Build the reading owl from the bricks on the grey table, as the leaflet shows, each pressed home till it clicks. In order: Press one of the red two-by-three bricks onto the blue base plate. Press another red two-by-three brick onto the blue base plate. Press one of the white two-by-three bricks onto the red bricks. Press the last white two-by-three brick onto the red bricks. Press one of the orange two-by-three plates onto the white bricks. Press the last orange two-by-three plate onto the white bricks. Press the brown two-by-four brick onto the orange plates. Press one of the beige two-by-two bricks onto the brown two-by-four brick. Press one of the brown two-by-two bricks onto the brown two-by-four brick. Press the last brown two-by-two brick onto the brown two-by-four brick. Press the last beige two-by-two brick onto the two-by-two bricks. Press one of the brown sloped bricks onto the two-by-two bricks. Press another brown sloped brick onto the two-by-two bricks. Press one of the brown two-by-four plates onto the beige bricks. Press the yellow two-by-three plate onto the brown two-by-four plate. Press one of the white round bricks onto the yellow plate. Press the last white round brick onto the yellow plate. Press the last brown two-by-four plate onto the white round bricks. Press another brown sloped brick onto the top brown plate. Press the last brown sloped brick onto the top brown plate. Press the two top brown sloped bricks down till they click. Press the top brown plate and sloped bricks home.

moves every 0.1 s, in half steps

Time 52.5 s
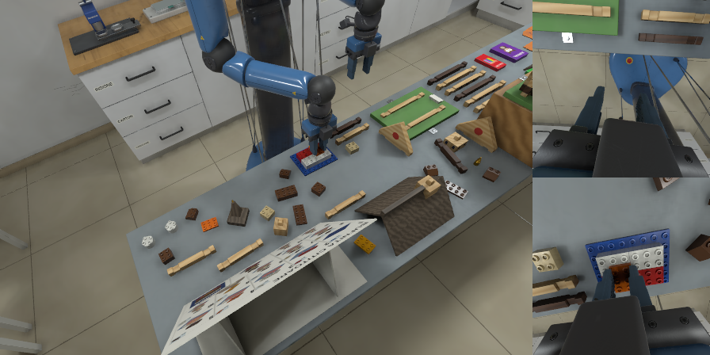C553 R523679407500600499411500454025e454610445 L563652466500600500408500461049e534589540

R499516502
R499504502
R499502502
hold
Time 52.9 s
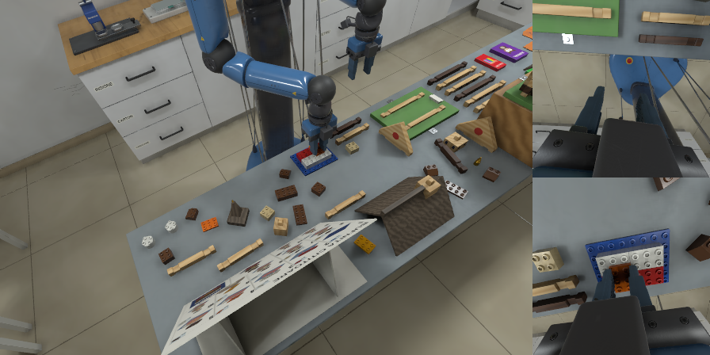C553 R523679407500600499411500454025e453611445 L563652465500600500408500461049e534589540

R499500502
hold
R500500500
hold
R500500500502500501510
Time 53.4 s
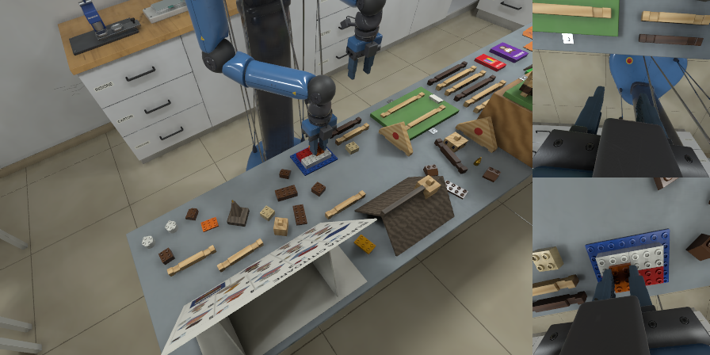C553 R523679407500600499411500454025e453610445 L563652465500600500408500461049e534589540

R500500500502500501509
hold
hold
hold
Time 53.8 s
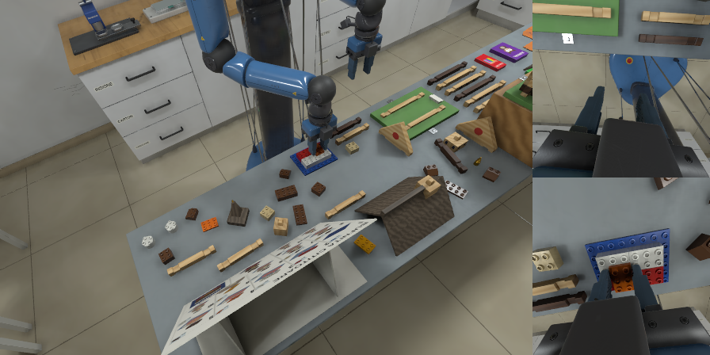C553 R523679407500600500411500454034e453610445 L563652465500600500408500461049e534589540

hold
R498498499
R492484499
R480470497
R447474493
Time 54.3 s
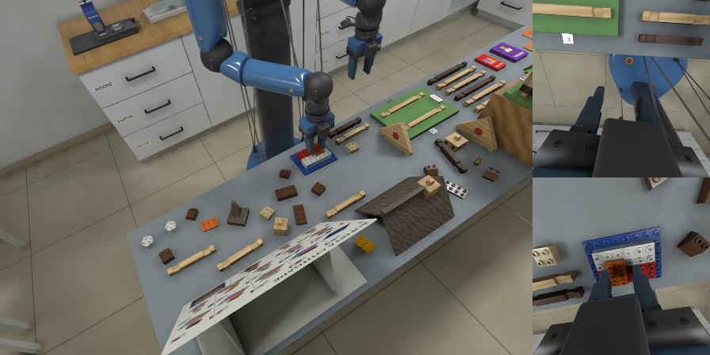C553 R520675406500600500411500454034e452610446 L563652465500600500408500461049e534589540

R416484491500502500520
R400490489
R395494489500502500500
R396498488
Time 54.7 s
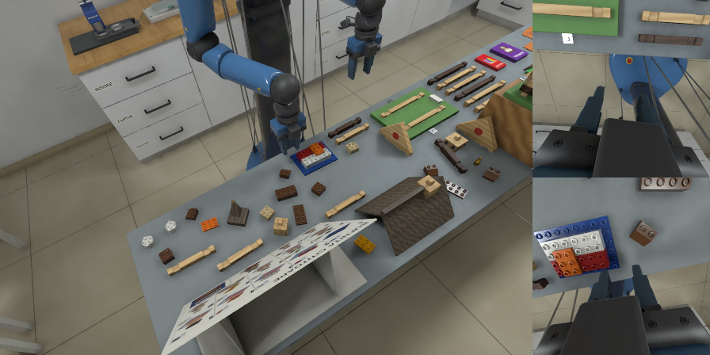C553 R500673404501600501411501455034e441608457 L563652465500600500408500461049e534589540

R397500484497504501500
R398500476
R401500468499504502500
R405500457
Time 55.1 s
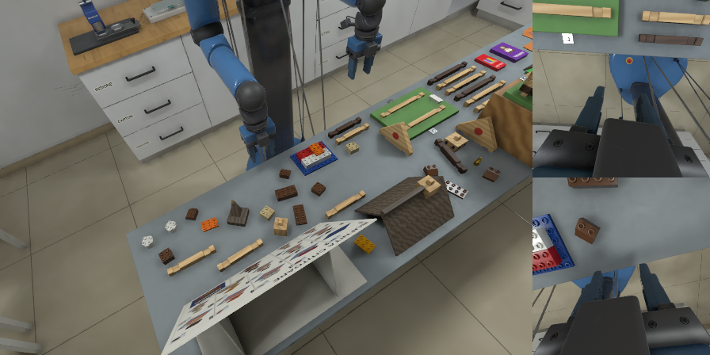C553 R475673398501600500409501458054e443605471 L563652465500600500408500461049e534589540

R408500447499504502500
R416502438499504502500
R422500427499504502500
R430500417
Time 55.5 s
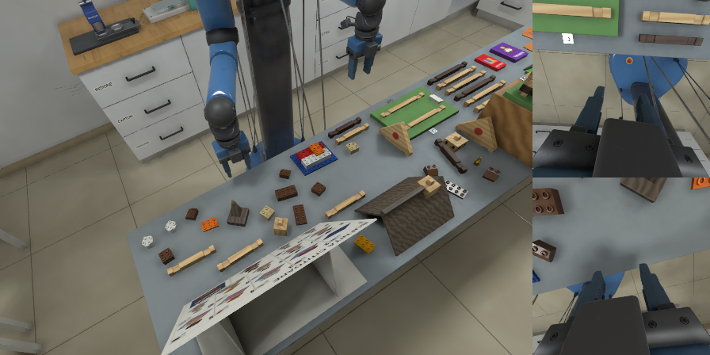C553 R458673384501600500408501461054e455608466 L563652465500600500408500461049e534589540

R437500411499502502500
R444500409499504502500
R449500407
R451502407499502502500
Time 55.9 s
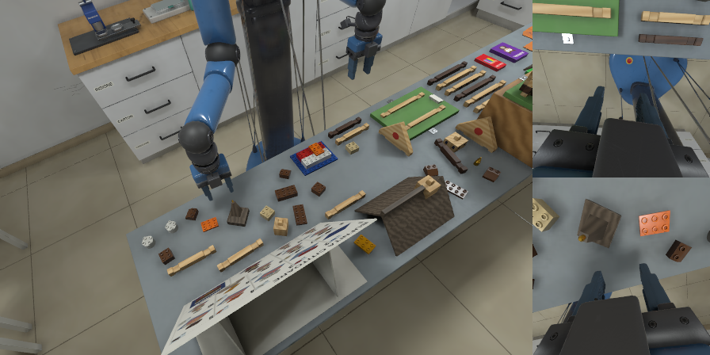C553 R447673367501600500407501462054e456610446 L563652465500600500408500461049e534589540

R454504411499502502500
R460508422499502502500
R467514439
R481520465
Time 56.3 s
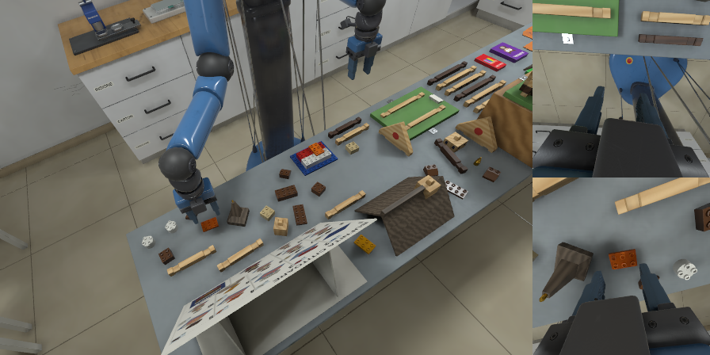C553 R437676348500600500407500463054e453609428 L563652465500600500408500461049e534589540

R494524487
R501516498
hold
hold
